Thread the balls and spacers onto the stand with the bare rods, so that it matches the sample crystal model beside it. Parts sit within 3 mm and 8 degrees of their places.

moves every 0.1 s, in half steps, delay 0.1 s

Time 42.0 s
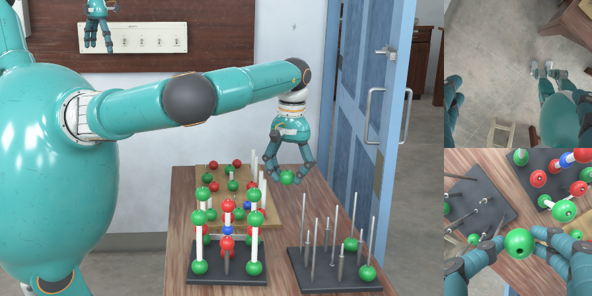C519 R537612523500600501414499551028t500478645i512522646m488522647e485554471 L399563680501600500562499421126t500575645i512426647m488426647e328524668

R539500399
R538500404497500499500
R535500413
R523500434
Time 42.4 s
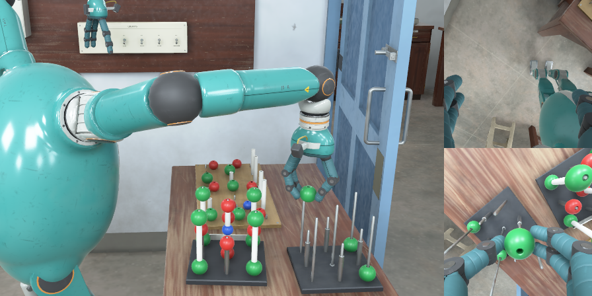C519 R546612502500600500414500551028t500478645i512522646m488522647e480552468 L399563680501600500562499421126t500575645i512426647m488426647e328524668

R515500459
R508500480
hold
hold
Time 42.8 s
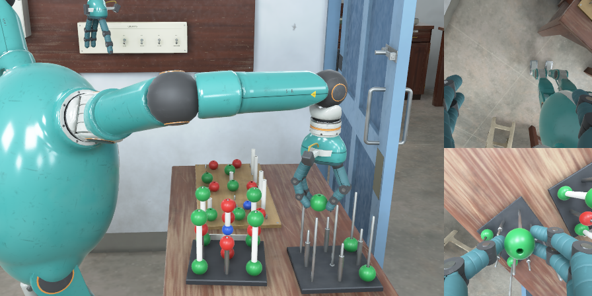C519 R549612494500600500414500551028t500478645i512522646m488522647e479552467 L399563680501600500562499421126t500575645i512426647m488426647e328524668

hold
R499510503
R497520503
R496526501
R498526501
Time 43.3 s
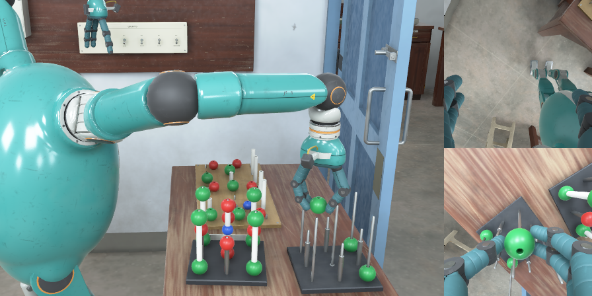C519 R548614494500600500414500550028t500478645i512522646m488522647e479552467 L399563680501600500562499421126t500575645i512426647m488426647e328524668

R500528500
R500532500
R500546500
R500562500
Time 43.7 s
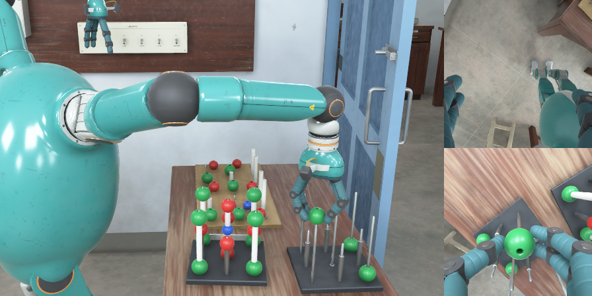C519 R548621494500600500414500551028t500478645i512522646m488522647e479553467 L399563680501600500562499421126t500575645i512426647m488426647e328524668

R500570500
R500568500
R500552500
R500534500
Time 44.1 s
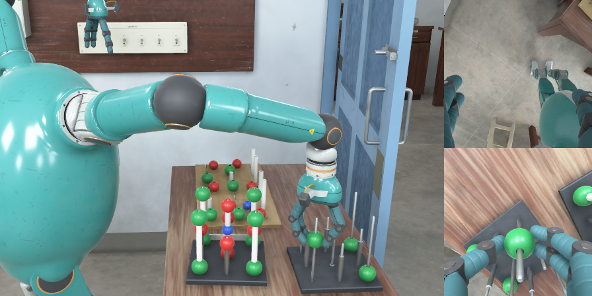C519 R548635494500600500414500551028t500478645i512522646m488522647e482555468 L400563680501600500562499421126t500575645i512426647m488426647e328524668

R499516498
hold
R500500500
hold
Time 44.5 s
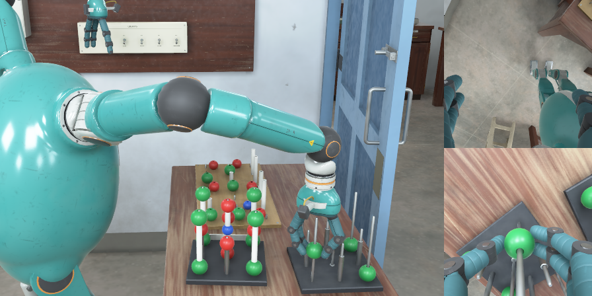C519 R548640494500600500414500551028t500478645i512522646m488522647e483556469 L399563680501600500562499421126t500575645i512426647m488426647e328524668

Rt500506498i500496499m500494498
R500502500t500502500i500499500m500498500
R500504500t500499500i500501500m500501500
Rt500498500i500502500m500502500
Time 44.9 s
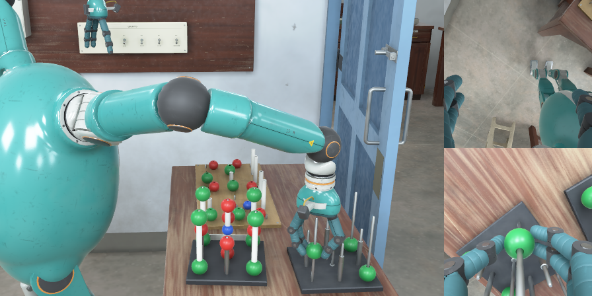C519 R548640494500600500414500551029t500477645i512522646m488523647e483556469 L399563680501600500562499421126t500575645i512426647m488426647e328524668

Rt500497500i500503500m500503500
R500494500t500496500i500504500m500504500
R500486500t500491500i500508500m500509500
R500468500
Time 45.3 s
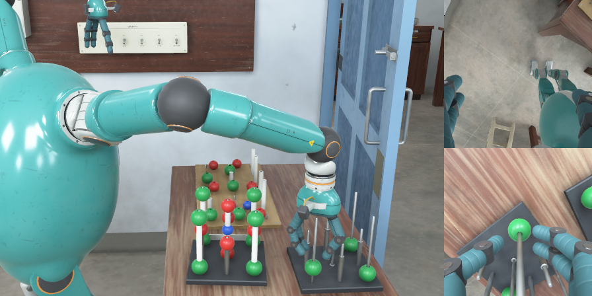C519 R548640494500600500414500551036t500473645i512526646m488526647e483556469 L400563680501600500562499421126t500575645i512426647m488426647e328524668

R500446500i500506500m500505500
R499420503
R496402508e484494491
R490400525
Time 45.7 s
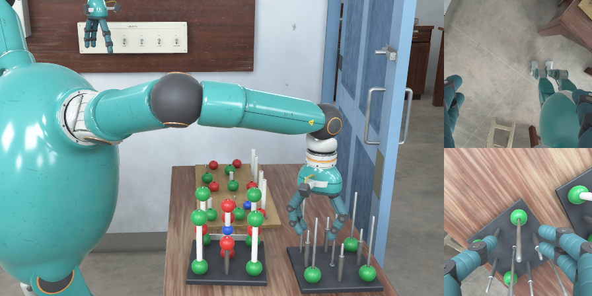C519 R548626494500600500414500551049t500466645i512532646m488533647e480553468 L400563680501600500562500421126t500575645i512426647m488426647e328524668

R481412547
R469440568
R461466588
R456486598
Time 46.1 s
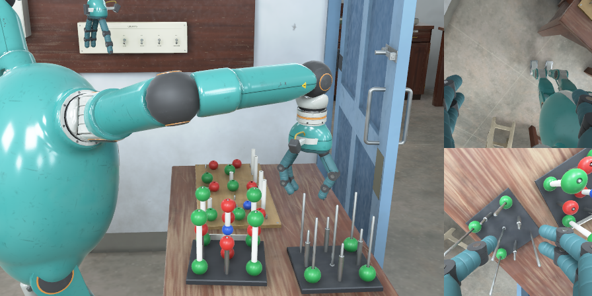C519 R543609506501600500414501551049t500466645i512533646m488533647e479552467 L399563680501600500562500421126t500575645i512426647m488426647e328524668

R455498601
R455502601
R456500598503500501500
R454500599
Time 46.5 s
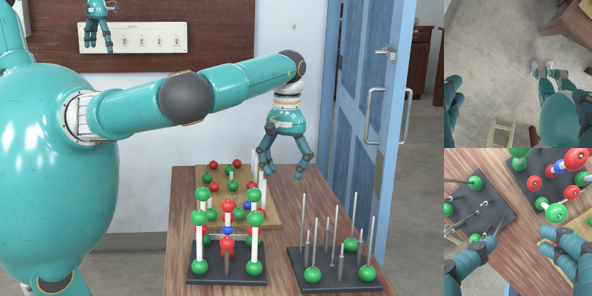C519 R532608528501600499414501551049t500466645i512533646m488533647e484553470 L400563680501600500562500421126t500575645i512426647m488426647e328524668

R455502601
R455508601
R454512599e551508554
R456518598e547506562 Le500500500
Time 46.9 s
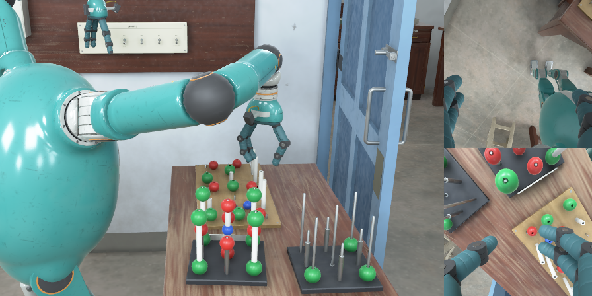C519 R522609550501600499414501551049t500466645i512533646m488533647e494556479 L400563680501600500562500421126t500575645i512426647m488426647e328524668

R456524596e548510570
R457536594e548516574
R459534593
R457544589
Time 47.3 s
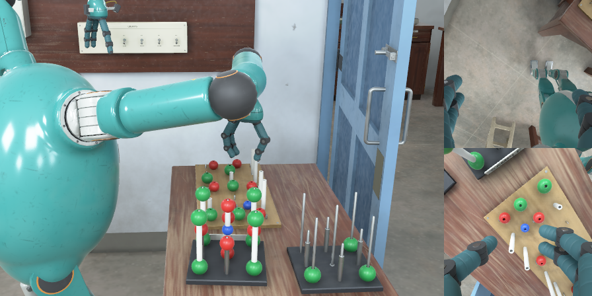C519 R513615571501600500414501551049t500466645i512533646m488533647e504558495 L400563680501600500562500421126t500575645i512426647m488426647e328524668

R459550587
R459550589
R459550589
R459552587e514528595
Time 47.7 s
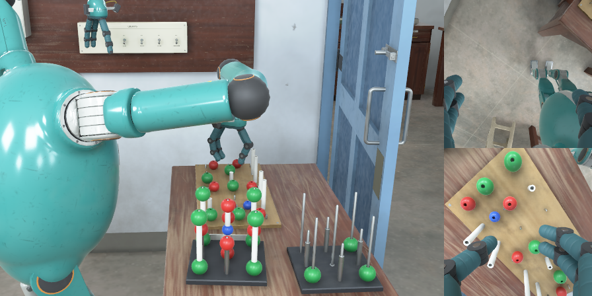C519 R503626591500600499414501551049t500466645i512533646m488533647e512564514 L400563680501600500562500421126t500575645i512426647m488426647e328524668

R459550587e508526595
R459548587e502530595
R460550586e495534595
R464546583e489532589
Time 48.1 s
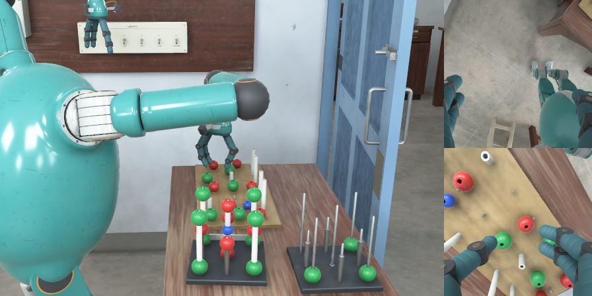C519 R494637610500600499414501551049t500466645i512533646m488533647e514571536 L399563680501600500562500421126t500575645i512426647m488426647e328524668

R465544574e484530580
R473532554
R485520535
R493510517
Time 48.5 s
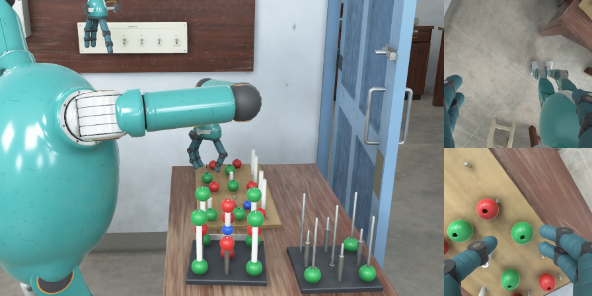C519 R488645624500600500414501551049t500466645i512533646m488533647e511577553 L399563680501600500562500421126t500575645i512426647m488426647e328524668

hold
hold
hold
R502524499t500504500i500496500m500495500
R504546499t500512500i500488500m500488500
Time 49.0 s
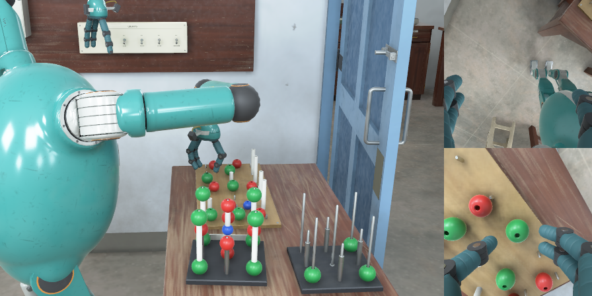C519 R487646626501600500414500551049t500466645i512533646m488533647e510578555 L399563680501600500562499421126t500575645i512426647m488426647e328524668

R502546499m500488500
R500530500t500502500i500499500m500498499
R500516500t500505499i500496500m500495499
Rt500508498i500495499m500493498
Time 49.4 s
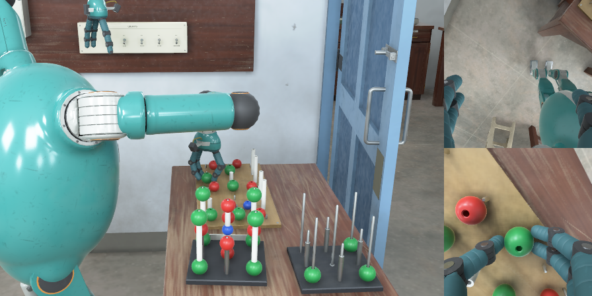C519 R488655626500600500414500551032t500475646i512524646m488524647e510583556 L400563680501600500562499421126t500575645i512426647m488426647e328524668

Rt500509497i500493498
R500500500t500508497i500494498m500492498
Rt500508498
Ri500495499
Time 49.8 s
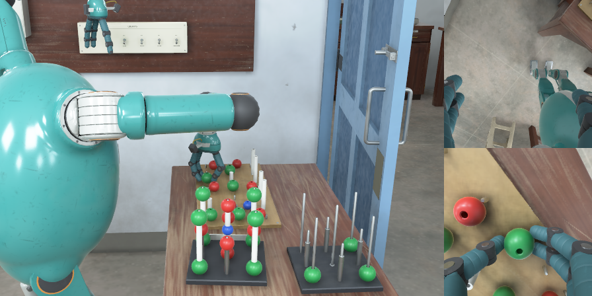C519 R488655626500600500414500551028t500477645i512522646m488522646e510583556 L400563680501600500562499421126t500575645i512426647m488426647e328524668

hold
R500496500
R500474500
R502448495
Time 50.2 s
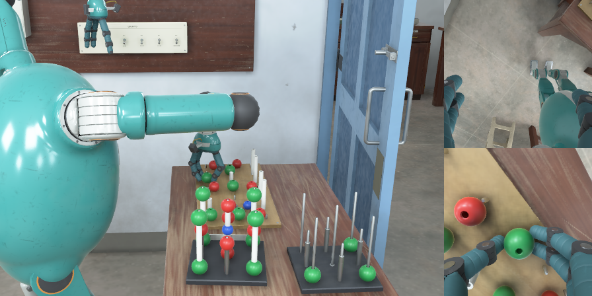C519 R488654625500600500414500551028t500477645i512522646m488522646e510583556 L400563680501600500562499421126t500575645i512426647m488426647e328524668

R519436470
R534438441e519456434
R546448420e518458413
R550456412
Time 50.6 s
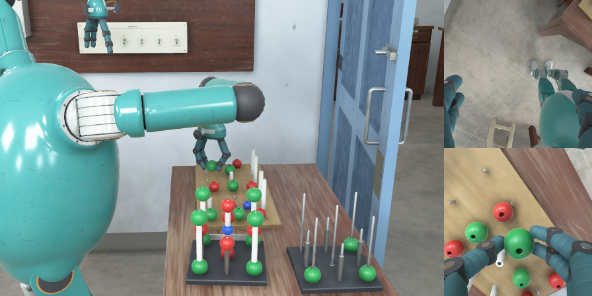C519 R493641617501600500414500551028t500477645i512522646m488522646e513575548 L399563680501600500562499421126t500575645i512426647m488426647e328524668

R552456412
R551458410
R551458410
R551460410
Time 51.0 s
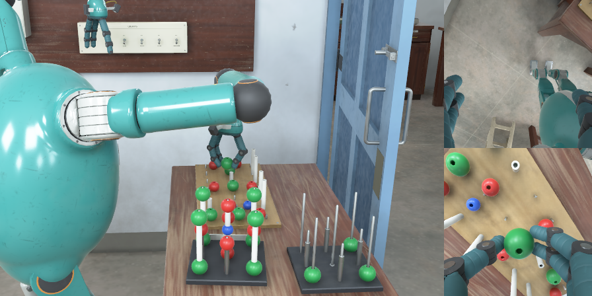C519 R504632597501600501414500551028t500477645i512522646m488522646e514569526 L399563680501600500562499421126t500575645i512426647m488426647e328524668

R552458412
R552458412e472468414
R552460412
R552460412
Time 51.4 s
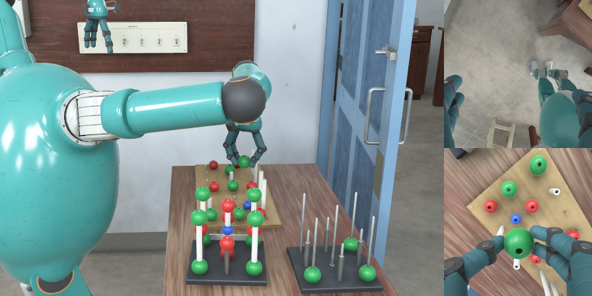C519 R515622577500600500414500551028t500477645i512522646m488522646e510563505 L399563680501600500562499421126t500575645i512426647m488426647e328524668

R553464409
R552468407
R554472407
R553478405
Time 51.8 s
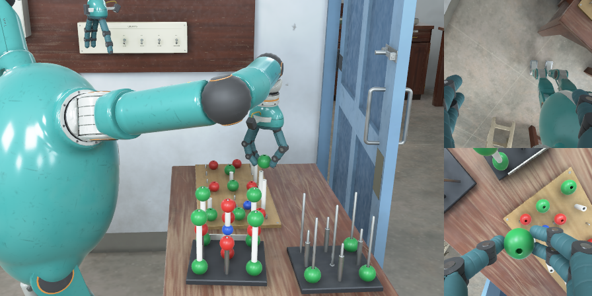C519 R527615557500600501414500551028t500477645i512522646m488522646e501559489 L400563680501600500562499421126t500575645i512426647m488426647e328524668

R555486402
R553490405
R551496410
R547498418
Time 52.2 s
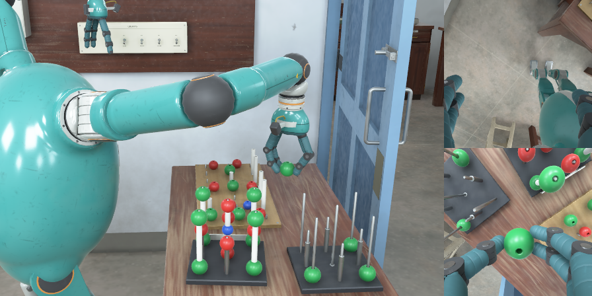C519 R539612536500600501414499551028t500477645i512522646m488522646e493556478 L399563680501600500562499421126t500575645i512426647m488426647e328524668

R535500437
R522500460
R512500481
hold
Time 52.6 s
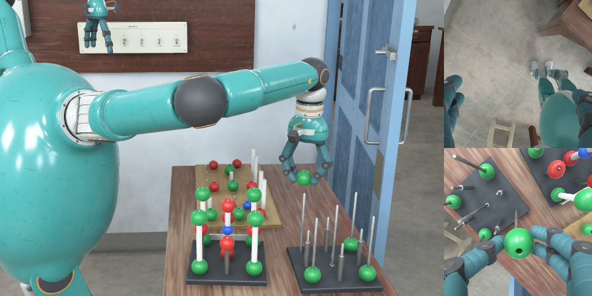C519 R546612524500600501414500550028t500477645i512522646m488522646e490556475 L400563680501600500562499421126t500575645i512426647m488426647e328524668

hold
hold
R500512500
R499522498
R499528498
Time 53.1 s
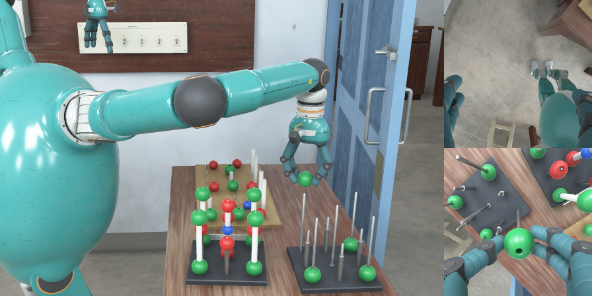C519 R546613524500600500414500551028t500477645i512522646m488522646e490556475 L399563680501600500562499421126t500575645i512426647m488426647e328524668

R500528500
R498528501
R498530501
R500546500
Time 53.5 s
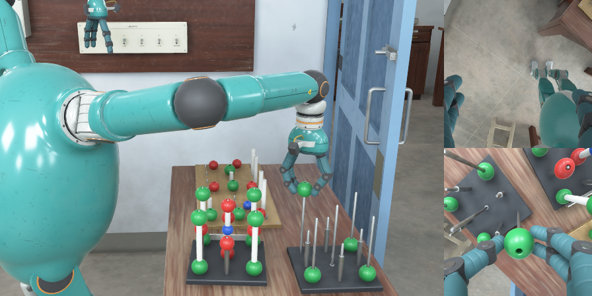C519 R546619524500600500414500551028t500477645i512522646m488522646e490557475 L400563680501600500562499421126t500575645i512426647m488426647e328524668

R500562500
R499570498
R499568498
R500554500
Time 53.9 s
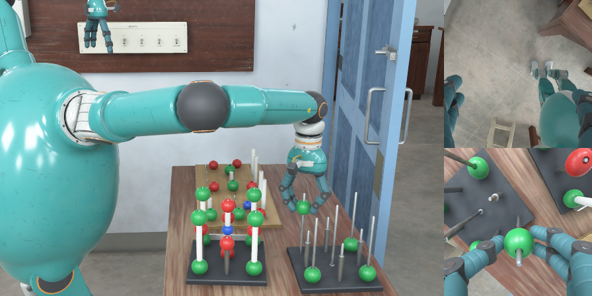C519 R546631524500600500414500551028t500477645i512522646m488522646e491559475 L400563680501600500562499421126t500575645i512426647m488426647e328524668

R500536500
R499516498
hold
R500500500
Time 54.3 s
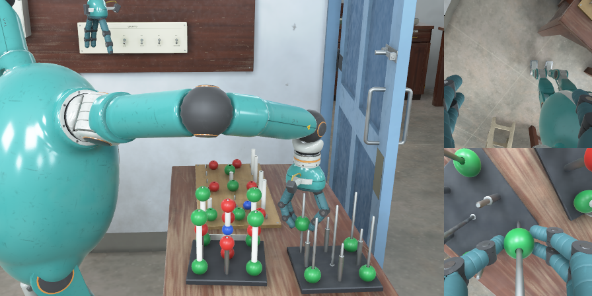C519 R546640524500600501414500551028t500477645i512522646m488522646e492561476 L400563680501600500562499421126t500575645i512426647m488426647e328524668

hold
R500500500498500501500t500506498i500497499m500494498
R500502500t500502500i500499500m500498500
R500504500t500499500i500501500m500501500
Rt500498500i500502500m500502500
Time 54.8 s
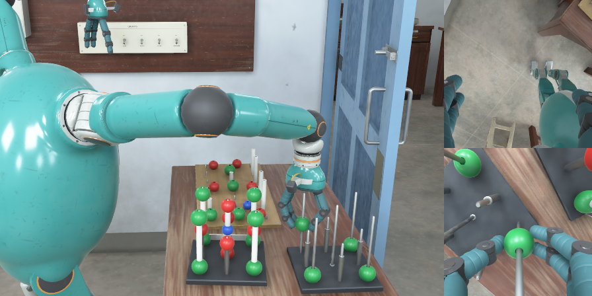C519 R546640524500600500414500551028t500477645i512522646m488522646e493561476 L400563680501600500562499421126t500575645i512426647m488426647e328524668

Rt500497500i500503500m500503500
R500496500t500496500i500504500m500504500
R500488500t500493500i500507500m500507500
R500470500
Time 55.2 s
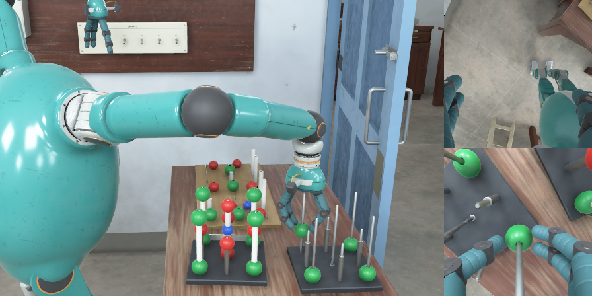C519 R546640524500600500414500551034t500474646i512525646m488525647e493561476 L400563680501600500562499421126t500575645i512426647m488426647e328524668

R500450500m500504500
R501426502
R499410504
R491412518500506500500
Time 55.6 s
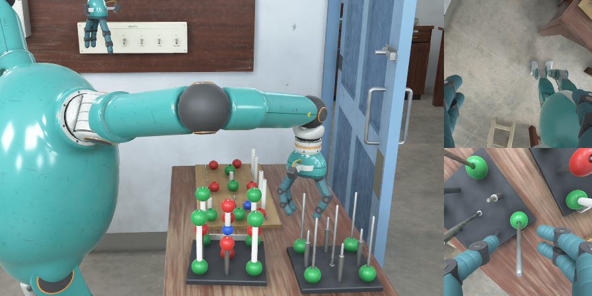C519 R546630524500600500414500551046t500468646i512530646m488531647e491559475 L400563680501600500562499421126t500575645i512426647m488426647e328524668

R482430534500512500500
R473466561500520500500
R464498583500528500500e525502527
R460520591501530502500e529504534 Le501502502
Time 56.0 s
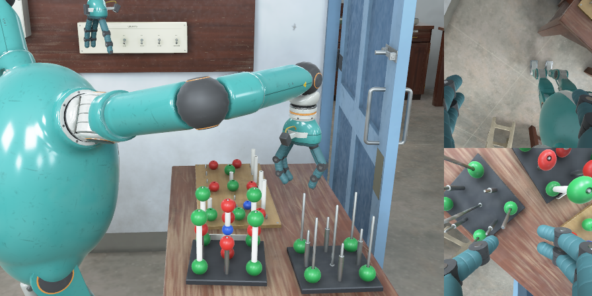C519 R542615531501600500419501558046t500468646i512531646m488531647e492557476 L399563680501600500562500421126t500575645i512426647m488426647e328524668

R460532586500530500500
R460550580501528502500
R465552576502526499500
R468568566500524500500
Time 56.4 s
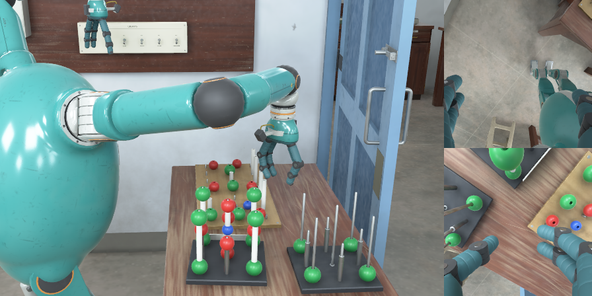C519 R533622550500600500434500575046t500468646i512531646m488531647e499559484 L400563680501600500562499421126t500575645i512426647m488426647e328525669

R471574561500522500500
R476574551503518501500
R480568541503514501500
R487554524500510500500e514518521
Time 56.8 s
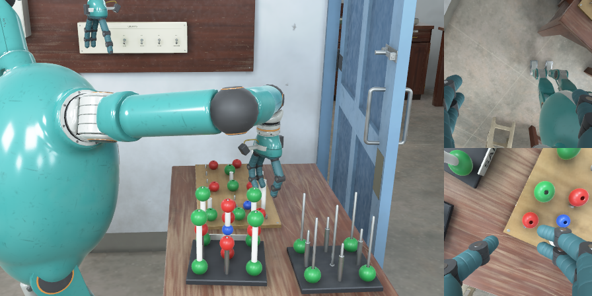C519 R527637564500600499447500585046t500468646i512531646m488531647e506566494 L400563680501600500562499421126t500575645i512426647m488426647e328524668

R495536510e507508513
R499518503
hold
hold
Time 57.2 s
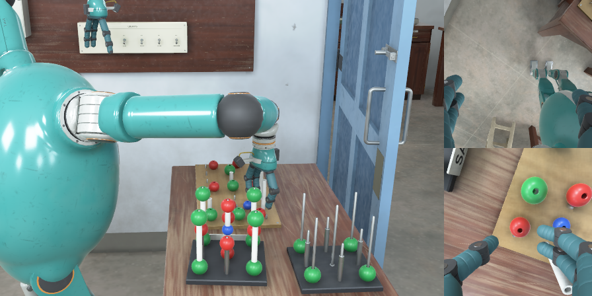C519 R525646567500600500451500587046t500468646i512531646m488531647e508569497 L399563680501600500562499421126t500575645i512426647m488426647e327524668

hold
R496522501t500504500i500496500m500496500
R494546500t500512500i500488500m500488500
R496548499t500512500m500488500
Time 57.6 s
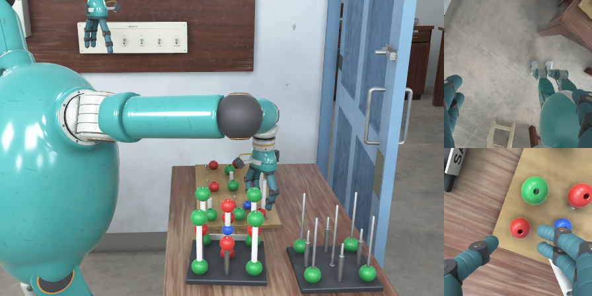C519 R525648567500600500451500587045t500468646i512530646m488530647e508570497 L399563680501600500562499421126t500575645i512426647m488426647e328524668

R500534500t500502500i500499500m500498500
R500518500t500505498i500496499m500496499
Rt500503500i500499500m500498500
Rt500507498i500495499m500495499
